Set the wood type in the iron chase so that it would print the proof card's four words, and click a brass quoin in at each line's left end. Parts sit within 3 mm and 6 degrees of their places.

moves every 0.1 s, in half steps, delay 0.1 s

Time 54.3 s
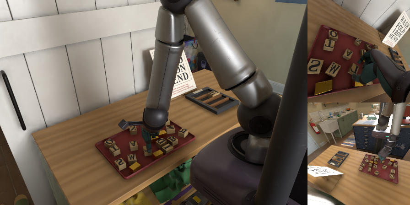C529 R490651430500600500480500598026t515518624i515575625m506543574r490540566l479539559e516513396

R501516498
R501522498
R500520500t500505500i501496500
R502514501
R503510500t500505500i500496500
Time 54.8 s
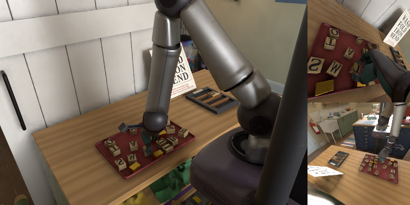C529 R489654429500600500480500598023t515520624i515573625m506543574r490540566l479539559e514516398

Rt500504500i500496500
Rt500499500i500499500
Rt500504499i500496499m500500499
R503498500t500510498i501491498m500500497r500500497l500500498
R503488500t501515497i502487497l501500497
R503476500m500500497r500500497
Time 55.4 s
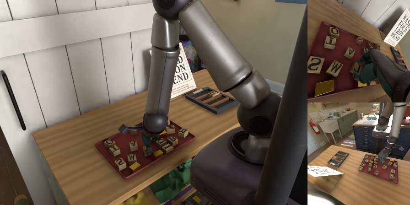C529 R489655429500600500480500598019t515523624i515571625m506543574r490540566l479539559e513517398

R503456500t501514497i501486497m500500497r500500497l501501497
R503444500m500500497r500500497
R503452500m500500497r500500497l500500498
Rm500500497r500501497l500500498
hold
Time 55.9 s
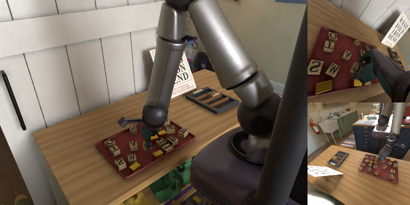C529 R489647429500600500480500598017t515524624i515570625m507544568r490540560l479540555e519511394

Rm500500497r500501497l500501498
hold
hold
R518490520500498500500m500501498r500501499l500501499
R537480543500496500500
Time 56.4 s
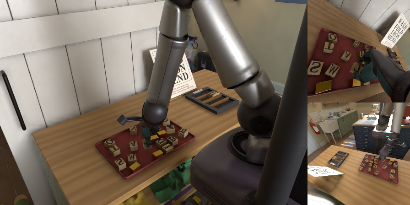C529 R489646429500600500480500598017t515524624i515570625m507544564r490541557l479541552e520510393

R562470576500492500500
R578466600500488500500r499501499
R591468613500486500500
R598474621500486500500
R599484622500486500500
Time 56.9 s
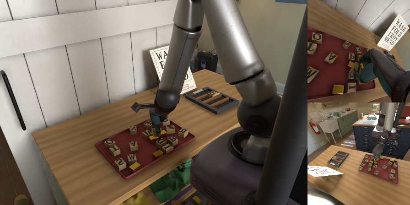C529 R500641444500600500474500596018t515524624i515570625m507545563r490542556l478542551e530506399

R599492622500486500500
R599496622500486500500
R599498625500486500500
R599498625502486501500
R601498626502486501500
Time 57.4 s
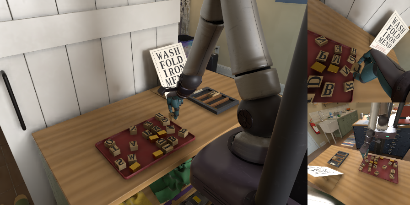C529 R520639470500600500464501593018t515524624i515570625m507545563r490542556l478542551e550507415

R599498625502486501500
R599498625502486501500
R599498625502486501500
R602498625502486501500
R602500625502486501500
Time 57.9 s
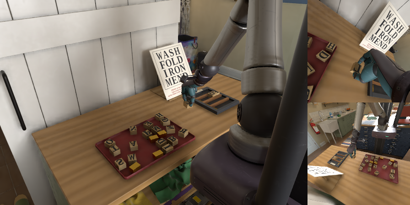C529 R539640495500600500455500589018t515524624i515570625m507545563r490542556l478542551e579515428

R601504623502486501500e620592536
R596512622502486501500e603604538
R593520620502486501500e584612540
R585528608500488500500
R576528593500488500500
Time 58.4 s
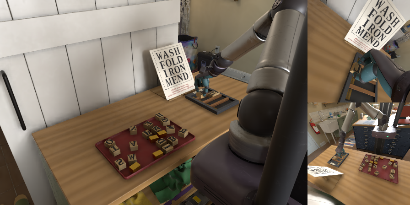C529 R559641521500600500446500584018t515524624i515570625m507545563r490542556l478542551e603534436

R558524571
R540518548502494501500
R523510526
hold
R503500503t500514497r500501500
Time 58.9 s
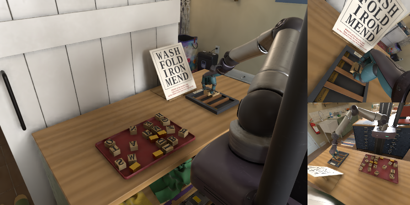C529 R571646536499600499441500581018t515524624i515570625m507545563r490542556l478542551e610551441

hold
R498498499501500498500
R500498497
hold
hold
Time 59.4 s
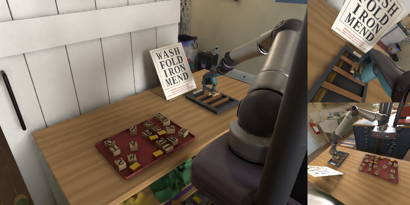C529 R571647537500600500441500580018t514524624i515570625m507545563r490543556l478542551e610551442

hold
hold
R497496495
hold
hold
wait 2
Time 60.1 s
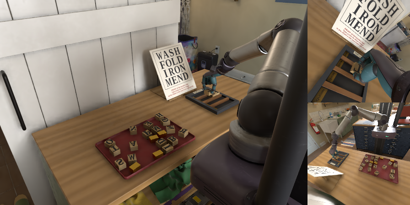C529 R571646536500600500441500580018t514524624i515570625m507545563r490543556l478542551e609551442

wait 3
R500506497506500508500
R498512496513502513500
R501520496516502515500
R502520494514502511500
R501518496
R501514496505500504500
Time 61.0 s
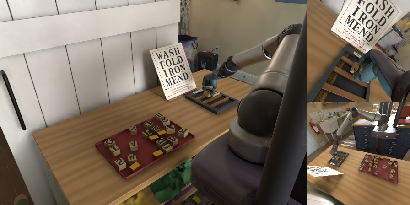C529 R571649536493600507442490581018t514524624i515570625m507545563r490543556l478542551e616556439

R502508494
R504504493500500500500
R501502496492500494500
R497504500485500490500
R495508503485500490500
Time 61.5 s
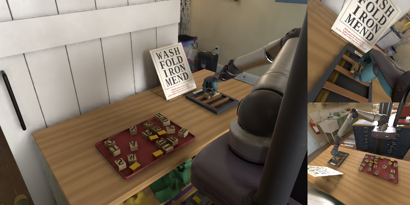C529 R571651536492599508442488580018t514524624i515570625m507545563r490543556l478542551e617558439

R498510506489500491500
R503508505
R506504505t501510498i502490498
Rt500504499i501497499
Rt500499500i500501500
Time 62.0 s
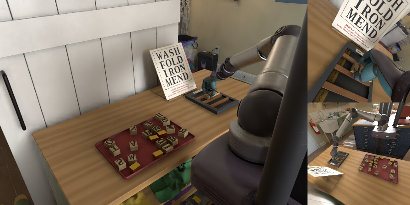C529 R571653537497600500441498581018t515524624i515570625m507545563r490543556l478542551e611556443

R503500500500500500500t499497500i499503500
Rt499495500i499505500
Rt499496500
R500500497i500501500
Rt499497500
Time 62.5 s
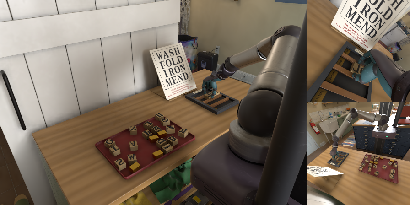C529 R572653537498600500441499581023t515521624i514574625m507545563r490543556l478542551e611557443

hold
Rt499497500
Rt499497500
hold
Rt499497501
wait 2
R500490497t499497500
R500480497
R500462497t499497500m500500501
R497452495500498500500t500501500m500499505r500500503l500498504
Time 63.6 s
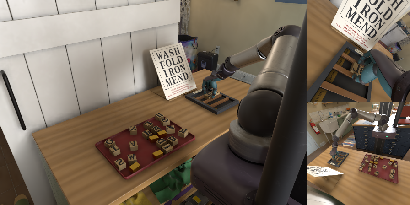C529 R572653537498600500441499581028t514517625i514574625m507545563r490543556l478542551e611556443

R480454481500488500500t501502500i500501500m500500506r500498506l500499503
R458462460500474500500m500500506r500499504l501498506
R428468431500456500500i501501500m500500506r500498505
R406468410501442498500m500499505r500499504l501499504
R388474393501432498500r500498503
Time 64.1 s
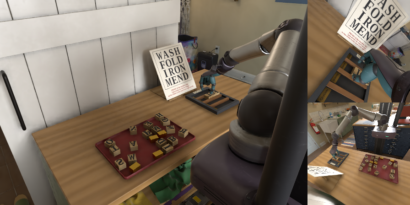C529 R566645532498600500432499574027t514518625i514575625m507544571r490541562l479539557e612551440

R382482388501428498500r500500502
R380492387500426500500l500500501e502506501
R380500387500426500500r500500501e494514511
R380506384498426499500e485518519
R382510386498428499500
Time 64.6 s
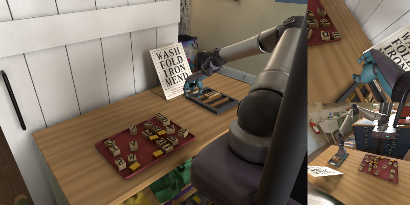C529 R543642511499600500405499532026t514518625i515575625m507543574r490540565l479539560e612549439

R382518386500428500500
R385528391500430500500
R396534400500436500500
R410534414500444500500
R432528432500456500500
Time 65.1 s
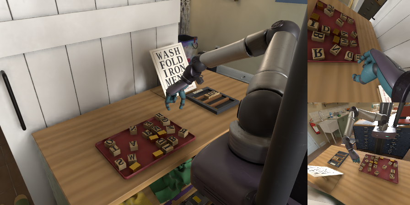C529 R521645491500600500401500487026t514518625i515575625m507543574r490540566l479539560e605554446

R451522450500468500500
R471512469
hold
hold
hold
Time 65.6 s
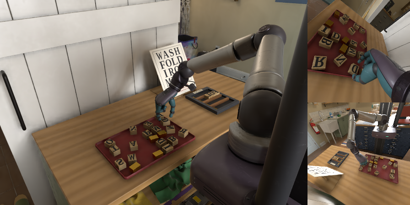C529 R509650479500600500408500462026t514518625i515575625m507543574r490540566l479539560e598557450

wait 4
R501508498500498500500
R501518498502496501500
R501524498
R500522500t501505500i500496500
R500516500500500500500
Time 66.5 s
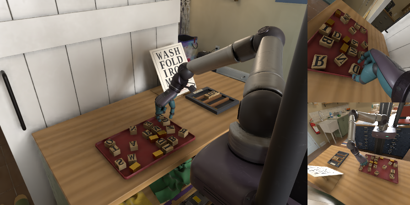C529 R509652479500600500408500461026t514518625i515575625m507543574r490540566l479539560e598559451

Rt501505500i500496500
R501504498t500505500i500496500
Rt500501500i500496500
Rt500503499i500497499
R501498498t501508498i501492498m500500498r500501498l500501498
R501490498t501514497i502487497m500500497r500500497l501500497
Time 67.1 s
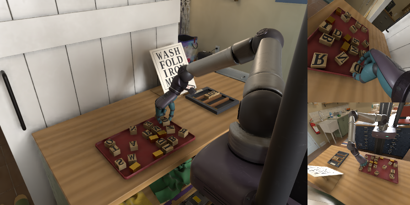C529 R509655479500600500408500460019t515523624i515571625m507543574r490540566l478539560e598560451

R501476498t501514497m500500497r500500497l501501497
R500456497t501514497i501487497m500500497r500500497l501501497
R500442497m500500497r500500497
R500452497m500500497r500500497l500500498
Rm500500497r500500497l500500498
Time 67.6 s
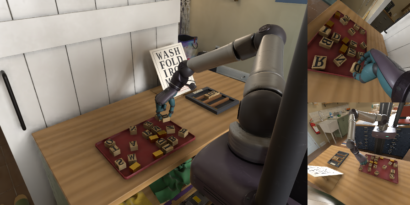C529 R509648479500600500408500461017t515524624i515570625m507543569r490540561l479540555e598557450

R500490497
Rm500500497r500501497l500501498
hold
hold
R522490518500514500500m500501498r500501499l500501498
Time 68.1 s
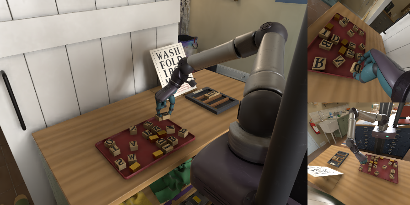C529 R509646479500600500408500460017t515524624i515570625m507543565r490541557l478541552e598555449

R545480539500530500500
R578468572500552500500e552474465
R600464592502568501500m500501499r499501499e558468457
R616468608503580500500e555466455
R622476613501584498500
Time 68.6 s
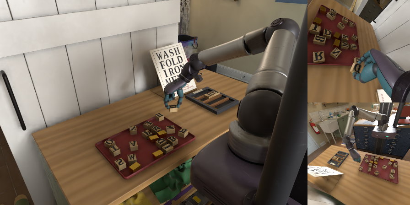C529 R522642491500600500401500489018t515524624i515570625m507545562r490542556l478542551e605551444

R624488617501586498500
R624498617501586498500
R624510617503586500500
R622518613503584500500
R611526601503578500500
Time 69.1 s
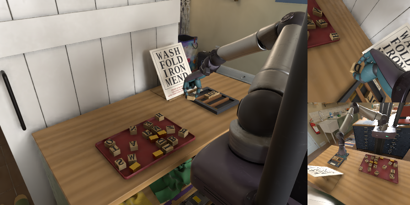C529 R547641515501600500412501547018t515524624i515570625m507545562r489543556l478542550e611546438

R596530588501568498500
R572526567501552498500
R552520547503536497500
R528512526501522498500
R514504511501510498500
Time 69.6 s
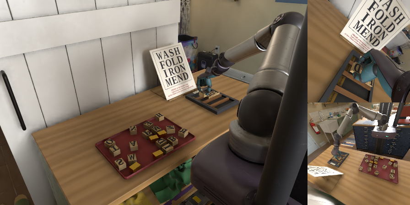C529 R563646530501600500437501578018t515524624i515570625m507545562r489543556l478542550e607546441

hold
hold
hold
Rt500514496i502487497
hold
hold
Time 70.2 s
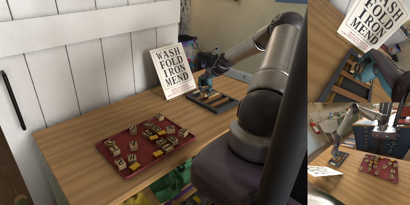C529 R565647532502600500440501580018t515525624i515570625m507545562r489543556l478542550e606546441

R498506496506500505500
R499512494511498512500
R501520493514498514500
R502520494513498513500
R501518496
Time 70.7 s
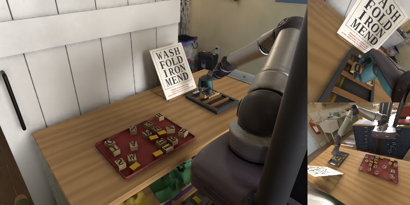C529 R565649532496600505440493580018t514525624i515570625m507545562r489543556l478542550e611549440

R501514496
R502506494
R502504491500500500500
R501504496494500495500
R498506499486500489500
